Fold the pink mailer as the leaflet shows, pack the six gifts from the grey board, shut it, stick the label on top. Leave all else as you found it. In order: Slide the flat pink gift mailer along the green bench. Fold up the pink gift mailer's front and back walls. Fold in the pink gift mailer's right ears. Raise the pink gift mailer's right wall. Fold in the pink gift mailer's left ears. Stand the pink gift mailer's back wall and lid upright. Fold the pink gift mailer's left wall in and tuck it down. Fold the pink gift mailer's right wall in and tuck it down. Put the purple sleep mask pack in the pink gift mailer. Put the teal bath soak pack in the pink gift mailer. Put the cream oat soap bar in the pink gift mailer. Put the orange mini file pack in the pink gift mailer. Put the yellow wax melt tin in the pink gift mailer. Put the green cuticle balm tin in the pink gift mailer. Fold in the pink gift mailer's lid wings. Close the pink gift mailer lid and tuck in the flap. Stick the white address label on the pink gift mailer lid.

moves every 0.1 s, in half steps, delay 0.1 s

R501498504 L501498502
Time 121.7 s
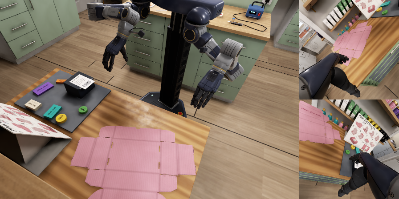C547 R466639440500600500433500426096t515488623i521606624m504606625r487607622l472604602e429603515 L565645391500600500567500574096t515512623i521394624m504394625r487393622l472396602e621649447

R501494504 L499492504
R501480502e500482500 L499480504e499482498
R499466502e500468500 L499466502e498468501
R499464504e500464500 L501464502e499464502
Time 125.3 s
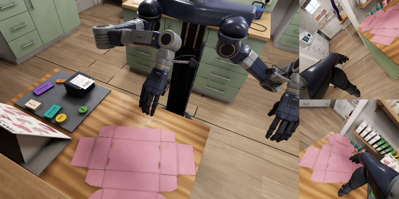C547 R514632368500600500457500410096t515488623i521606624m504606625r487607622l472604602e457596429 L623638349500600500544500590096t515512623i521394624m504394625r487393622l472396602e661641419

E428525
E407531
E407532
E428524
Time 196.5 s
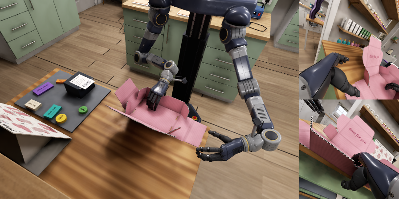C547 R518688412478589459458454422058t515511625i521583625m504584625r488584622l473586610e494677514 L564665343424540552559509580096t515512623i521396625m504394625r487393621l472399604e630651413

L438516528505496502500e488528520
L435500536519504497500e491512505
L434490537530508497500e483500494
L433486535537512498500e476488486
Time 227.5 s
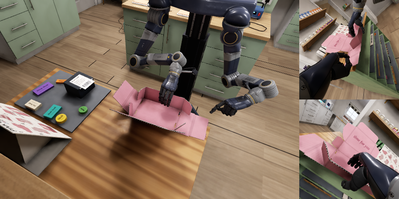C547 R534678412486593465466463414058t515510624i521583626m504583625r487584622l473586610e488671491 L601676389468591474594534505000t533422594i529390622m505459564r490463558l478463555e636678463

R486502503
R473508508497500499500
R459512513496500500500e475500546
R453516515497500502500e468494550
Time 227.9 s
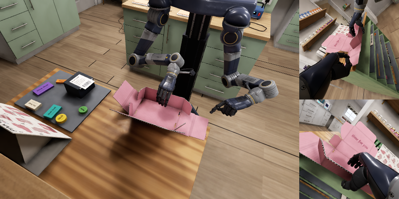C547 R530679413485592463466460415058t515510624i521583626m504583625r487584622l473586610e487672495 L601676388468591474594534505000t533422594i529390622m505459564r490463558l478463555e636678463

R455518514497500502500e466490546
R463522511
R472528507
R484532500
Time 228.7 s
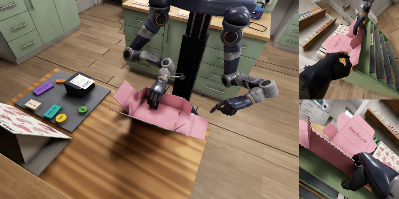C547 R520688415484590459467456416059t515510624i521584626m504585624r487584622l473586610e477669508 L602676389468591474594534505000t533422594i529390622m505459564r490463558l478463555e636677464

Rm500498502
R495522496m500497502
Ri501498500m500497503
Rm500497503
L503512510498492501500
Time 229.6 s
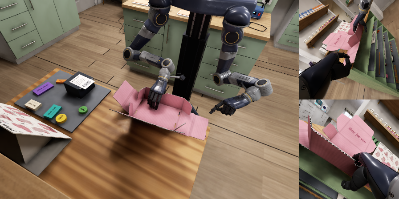C547 R519688414483589458467454417058t515510624i521583625m504584624r487584622l473586610e477669508 L603683393469590468592537514000t533422594i529390622m505459564r490463558l478463555e621681472

Rm499496503 L491564500e449498519
Ri499499500 L486544487e492500511
L482522480e508500502
Rm500496503 L487504480e511500499
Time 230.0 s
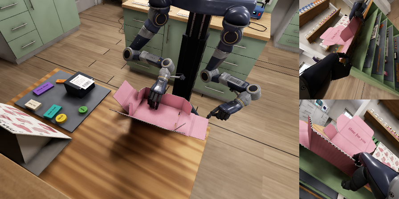C547 R520688414483589458468454417058t515510624i521583625m504584625r487584622l473586610e477669508 L601696394471589465590538521000t533422594i529390622m505459564r490463558l478463555e606681477

L488492486500498500500e510502497
L491472491
Ri501500500 L493450495500500500500i500499499
L487434498502504499500
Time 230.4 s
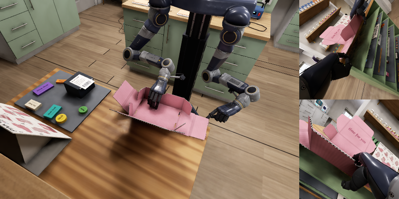C547 R520688414483589457468454417058t515510624i521583625m504584625r487584622l473586610e477669508 L599694391471589465590538522000t533422594i529390622m505459564r490463558l478463555e608681476

L479422500503508501500i500499499
L469420501506514503500
Rm500495502 L455426502512520505500e577490448
L442440498515526506500i499498500
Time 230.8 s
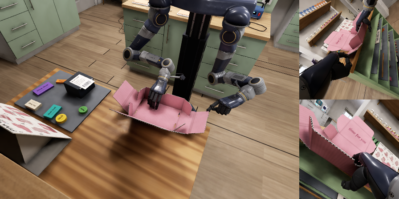C547 R520688414483589457468454417058t515510624i522583625m504585626r487584622l473586610e477669508 L595677392469590469591537517000t533422594i529391621m505459564r490463558l478463555e618681470

Ri499500500m500494502 L433456494516532505500
L422476486515532503500
L415494479514528501500i500497499
L416510476511522496500
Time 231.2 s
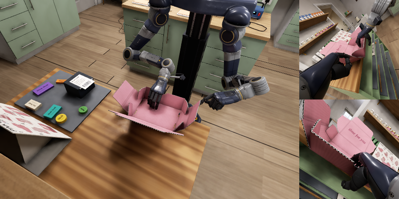C547 R520688414483589457467454417058t515510624i521583625m504585626r487584622l473586610e477669508 L581667392462592487592539501000t533422594i528391622m505459564r490463558l478463555e633676454

Rm501494501 L421522477507516487500i500497498
Rm501493501 L437526482504512486500i501497498
L457526485501510490500
L487526484503510501500
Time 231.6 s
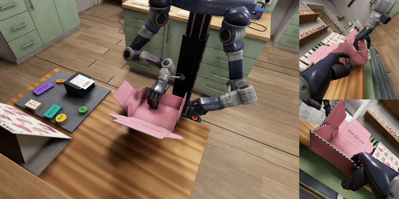C547 R519688414483589457467454417058t515510624i521583625m504584625r487584622l473586610e477669508 L565671387468595499594532490000t533422594i528391621m505459564r490463558l478463555e635671439

L516532480507510512500i498499500
L545536473507506512500i497505502
L566536470504500507500i496509504
Rm500492501 L581530473502492499500i495512506e525498516
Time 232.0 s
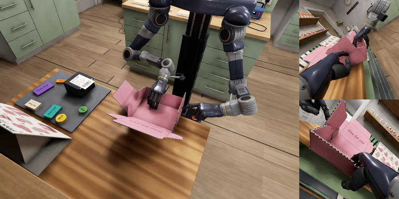C547 R519688414483589457467454417058t515510624i521583625m504585625r487584622l473586610e477669508 L567676384461592506590540484000t533422594i532378615m505459564r490463558l478463555e635670437

L590522477500486491500i495514507e531498519
L595498482503478480500i499506503
L595474486510470472500i501501500
L574452484524464469500
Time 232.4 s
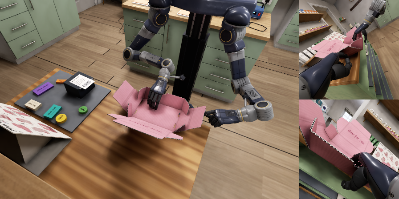C547 R519688414483589457467454417058t515510624i521583625m504584625r487584622l473586610e477669508 L587679379464593505593536494000t533422594i527392622m505459564r490463558l478463555e640669440

Rt501500500m500492501 L544436480541460470500
L510432476554460477500i500499500e529442436
L488438475561458487500e530434438
L475448475563456497500e514450451
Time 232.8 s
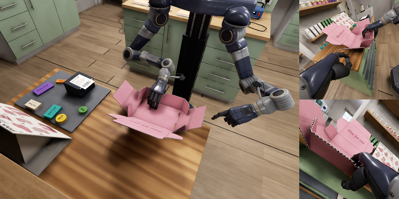C547 R519688414483589457467454417058t515510624i521583625m504584625r487584622l473586610e477669508 L598666376480595524595513528000t533422594i528391621m505459564r490463558l478463555e648660432

L466458475560454505500e494474464
Rt499500500 L459468479559454511500e484492479
L457474480554452516500
Rm500492501 L463482484544460512500
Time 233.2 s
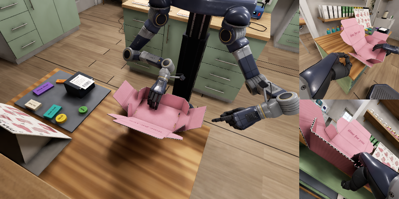C547 R519688414483589457467454417058t515510624i521583625m504584625r487584622l473586610e477669508 L591656372464575556580494560000t533422594i528390621m505459564r490463558l478463555e648653423

L475488491531472510500
L484494495517484506500
Rm501491502
hold
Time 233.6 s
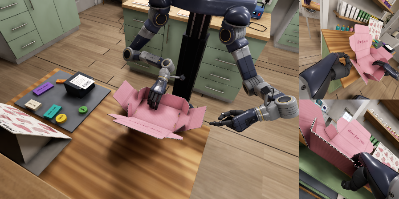C547 R519688414483589457467454417058t515510624i521583625m504584625r487584622l473586610e477669508 L585652370445557562565483574000t533422594i528390621m505459564r490463558l478463555e645655424

hold
Rt501500500
hold
Rm500491501 L498502497
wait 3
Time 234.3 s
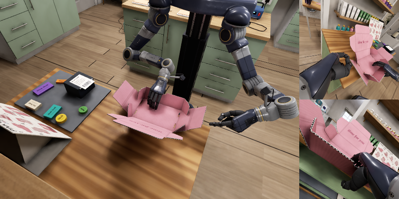C547 R519688414483589457467454417058t515510624i521583625m504584625r487584622l473586610e477669508 L584652369445556562565483574000t533422594i528390621m505459564r490463558l478463555e645655424

Rt499500500 Lt500501501
Lt499511513i499501501m500502509r500501503
Lt495535528i496502502m500495535r499503521l502505508
Lt489570529i494503502m499469554r498480554l501499534
Lt487569517i494503502m498435548r497444558l497469552
Lt487555501m499441525r498430536l490437539
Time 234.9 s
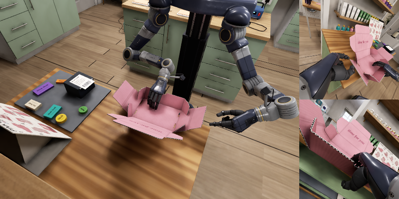C547 R519688414483589457467454417058t515510624i521583625m504584625r487584622l473586610e477669508 L584652369445556562565483574019t528457622i525392623m505454601r490465585l481468568e645655424

Lr499451509l494441514
Lm500488499r500479499l499467496
Rt501500500 Lr500493499l501487495
Ll500492496
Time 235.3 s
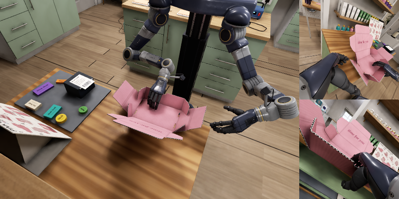C547 R519688414483589457467454417058t515510624i521583625m504584625r487584622l473586610e477669508 L584652369445556562565483574096t516511623i521394624m504395626r488396622l472403606e645655424

L493506492499498503500
L485516476499492510500
L471528456496484523500
L458542432492474534500
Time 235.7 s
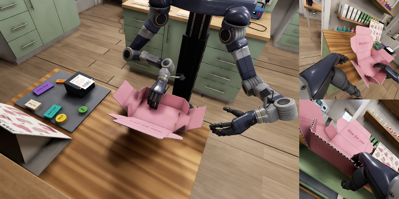C547 R519688414483589457467454417058t515510624i521583625m504584625r487584622l473586610e477669508 L583654367441555560564486576096t515512623i521394624m504394625r488393622l472396602e644656424

L449554425492472539500
L445560439493474533500
L443556463496480525500e465526515
Rt499500500 L439540493
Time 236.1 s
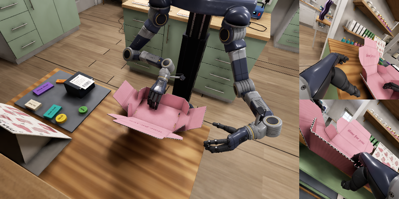C547 R519688414483589457467454417058t515510624i521583625m504583625r487584622l473586610e477669508 L572664352419539544550505586096t515512623i521394624m504394625r488393622l472395602e634663426

L435522515506496503500
Rm500492501 L431504524516502500500
L430492527526506502500
L430488527535510501500
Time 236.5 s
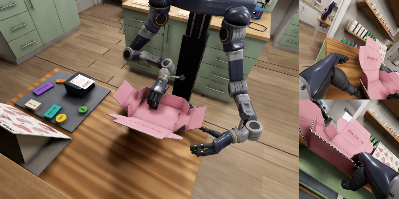C547 R519688414483589457467454417058t515510624i521583625m504584625r487584622l473586610e477669508 L558669353416532543547503588096t515512623i521394624m504394625r488393622l472395602e629666429

L431490529535512501500
L431492529526512502500
Rt501500500 L438496525516512500500
L452498517507510501500
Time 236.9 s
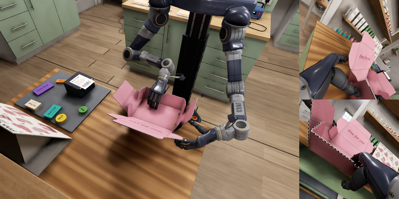C547 R519688414483589457467454417058t515510624i521583625m504584625r487584622l473586610e477669508 L543666360420519557554484582096t515512623i521394624m504394625r488393622l472395602e624665425

L470500512e495496491
L487500505
hold
L498500501499500498500i500501500
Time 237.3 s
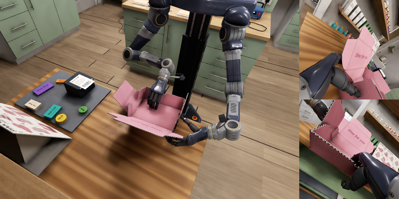C547 R519688414483589457468454417058t515510624i521583625m504584625r487584622l473586610e477669508 L537666362422517561558481579096t516513623i521394624m504394625r488393622l472395602e622664423

hold
hold
Lt500498500i500499500
R497522499513502495500 L499502503501500502500t500490502i500509501m500505500r500505500l501504502
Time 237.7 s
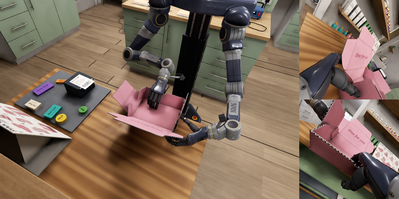C547 R519688414483589457468454417058t515510624i521583625m504584625r487584622l473586610e477669508 L537666363423517561558481579096t515513623i521395624m504394625r488393622l472395602e622663423

R496520497518502492500t499500500 L500502509
R494514494527502487500 L503502517502498503500m500505500r500504500l500502501
R492508493539502483500m500492501e514502463 L505502525500498504500i501500500m500505500r500504500
R492504493545500482500e507492443 L509502529500500504500t499497500i500503500m500501500r500507500l500502501
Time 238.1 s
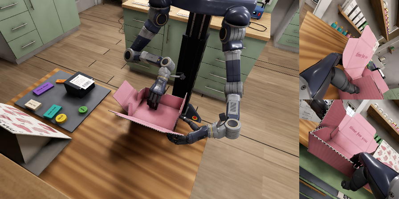C547 R519687413487594467465465413057t515510624i521583625m504581624r487584622l473586610e479670506 L538666365422515561558482579088t516504625i521403625m504399625r488399622l472399604e623665425

R493504492547500481500m499495502e500484434 L509500529499500503500t500491501i500507501m500501500r500508500l500507503
R494504494546502479500m499497502e496476431 L508500530t500485502i499510502m500502501
R495504496546502479500m499500503 L508500530498502501500t500489501i500507501
R496506497541500484500i501501500m499502503 L507498528t500496500i500505500m500503500r500503500l500503502
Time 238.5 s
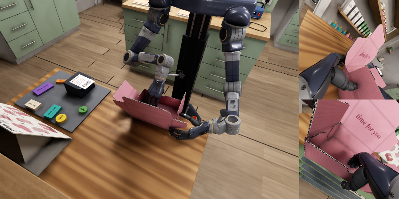C547 R518684412499600496462496408055t515510624i520583625m504577625r487584622l473586610e479666492 L540666371422514560558483579072t516492626i521409626m504402626r488407622l472405607e625669432

R497510499533500486500t501500500m499504502 L507500528498502501500t500503499i500502499
R498512501524500489500m499506502 L503502530498494501500t500505499r500503500l501503502
Rm499507501 L500502530498482501500i500502500m500502500r500504500l501504501
Rt500501500i501502501m499509501 L493504529493472504500r499500500
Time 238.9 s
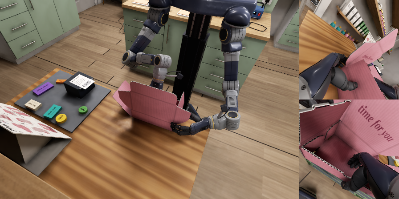C547 R518682411506599513462514408055t515509624i520582625m504576626r487584622l473586610e478662483 L542666376419514558556485582071t515492625i521409625m504404625r488409622l472409609e625673438

Rt500502500m499510501 L485512527486466508500i500504500m500502500l500502500
Rm500510501 L480516522480470509500t499502500
Rt501503500i502504501m500510501 L482518517479482507500
Rm500510501 L487518510485492506500t495501500r501500500
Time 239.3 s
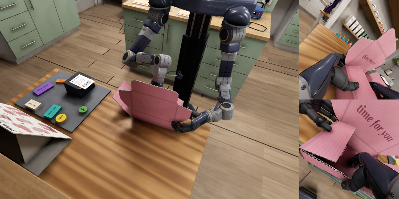C547 R518682411506599513462514408057t515509624i520582625m504580625r487584622l473586610e478661483 L540667379408514537537497593072t521494625i522409625m504406625r487409622l474416610e621679455

Rm500510501 L491514505494496501500l499494498
Ri502504501 L493510504i499502500
R502518503t500501501m500509501
hold
R503514505503498501500t500498501i502508500m500510501r500503500l500503500 Lt491501500
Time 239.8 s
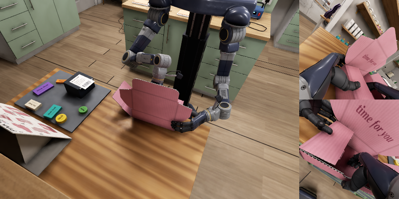C547 R518682412506599512462514409057t515511624i521582626m504584625r487584622l473586610e478661483 L540668380407514535535501594071t524495625i521411625m504406625r488409622l474414610e620680459

R503506510493496504500t500498500i501509500m500510500
R505484513486494503500
R507452512481496499500i500504499 L495506503497500499500l499496499
R515426506482498492500i499497499m500496500l500501500e492488490 L496506505
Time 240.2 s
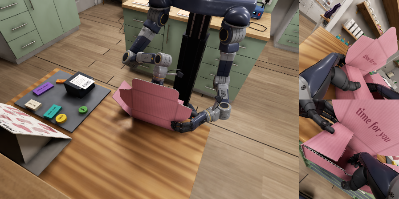C547 R518681413503600506464506407068t515508625i522590626m504593625r487586622l473589609e478663486 L540669379407514535535501594072t525496625i521411625m504406625r488409622l474414610e620680459

R525414495486498483500i499496500m500493500e493476467
R542430486490498478500i499496500m500493500e505478459
R558464477492500477500
R558504477494500481500
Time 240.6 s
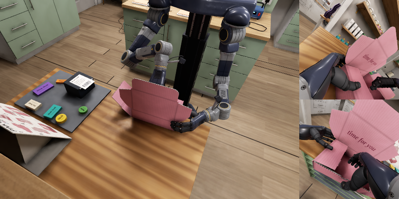C547 R524665411514599494465499406064t515508625i521587625m504588625r487586621l473589609e478660481 L539669380407514535535501594072t524496625i521411625m504406625r488409622l473410609e620680459

R542540486498500488500
R523556492499500494500
R511562496503500496500
R504558495510500494500
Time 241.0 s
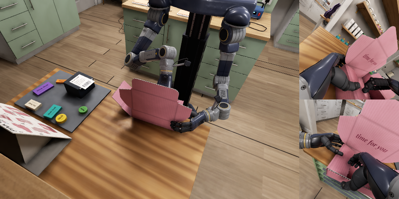C547 R534670407524597491465500406063t515508625i521586625m504586625r487586621l473589609e483664482 L539669380407514535535501594072t522496625i521411625m504406625r488409622l473410609e619680459

R499552494517500493500e500502504
R495542496519500494500 L501502502503504498500
R495528496515500494500 L505496502512510493500
R499518498511500496500 L508494498516526491500
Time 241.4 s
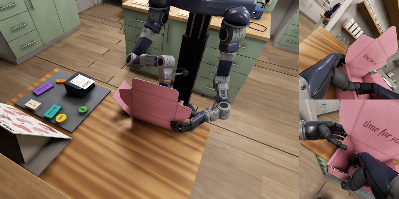C547 R534681406528596502465512407062t515508625i521586625m504586625r488586621l473589609e484665484 L539669380408514536536500593072t521496625i521411625m504406625r488409622l473410609e620680458

R501520502 L512498489511544496500t497501499
R501518502 L514504483497544504500
R502512503m499503501r499503502 L510514490480526513500
R508504502i501501501r499504502 L503518498476506515500
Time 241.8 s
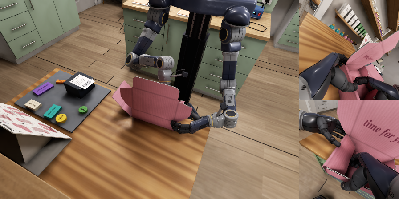C547 R534681405529596504465514407063t515507625i521585625m505584624r488584620l473589609e484664482 L542668379421513559559493580073t517496624i521410625m504406625r488408622l473409609e624675442

R513494499 L498514505483492511500
R525492495m499503501r499504501 L498512508490490506500
R535492490t500502500i502501500m500501500r500500501l500499500
R542496488t500510500i502497500m500497500r500496500l500495500 L493510508496496500500
